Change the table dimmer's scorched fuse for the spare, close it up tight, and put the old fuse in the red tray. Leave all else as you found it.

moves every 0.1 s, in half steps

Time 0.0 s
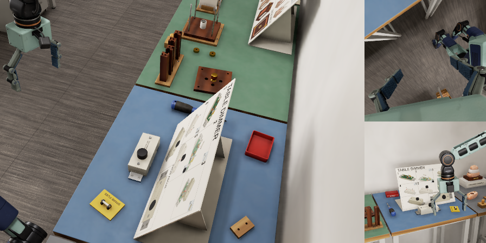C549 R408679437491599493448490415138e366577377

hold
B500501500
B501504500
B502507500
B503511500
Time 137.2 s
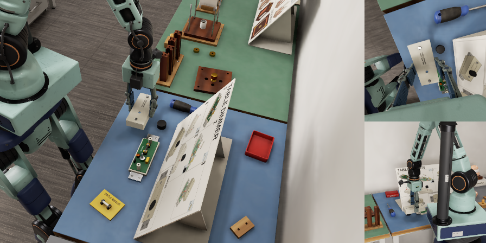C549 R484704437500600499596500472057e442558433

R488520587
R491536573
R493552543
R498558514
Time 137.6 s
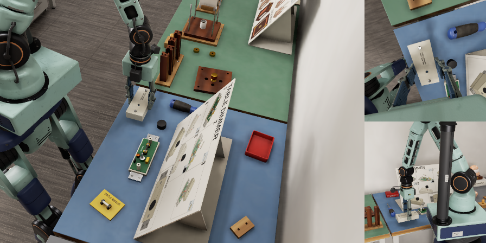C549 R482713450500600499596500472057e447562443

R500546500
R500530500501500499517
R499514499
R499504499500500500500
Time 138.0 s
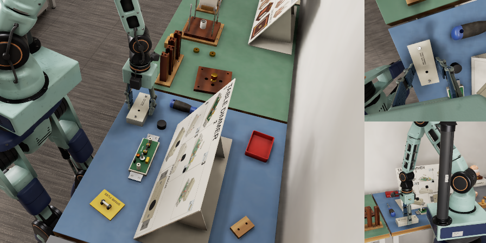C549 R482719450500600500596500472069e453567444

hold
hold
hold
R503474500
R508448500497500500460
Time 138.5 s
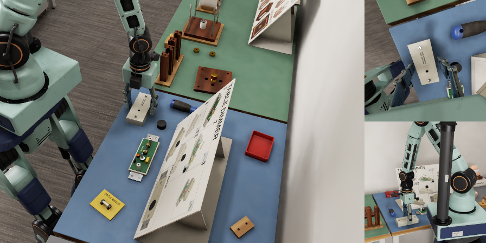C549 R482717450500600500596500472074e451565443

R531438490490500502460
R550438478480500507460
R547442451469500510462
R526446424462500509500
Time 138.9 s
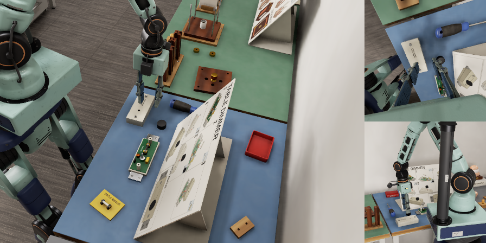C549 R490704445496599487596500472036e444562446

R503452402461500510500
R491458391461500510500e493504523
R486476387461500510500e506514529
R487498390461500510500
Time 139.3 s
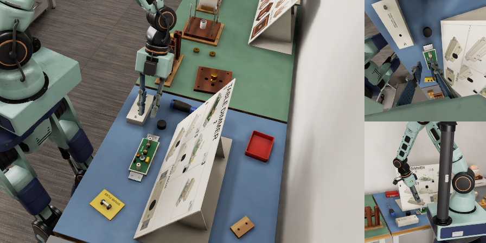C549 R489695422488591460596500472025e443562451

R496536415471500508500
R506564443480500507500
R510566466486500503500
R511554483
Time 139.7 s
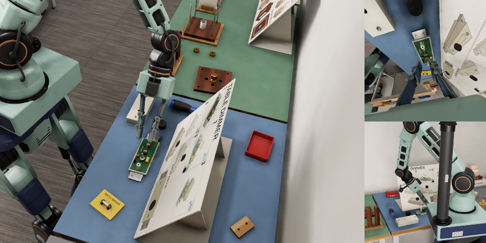C549 R490706408483583446596501471025e455574458

R507532493497498500500
hold
R500500500
hold
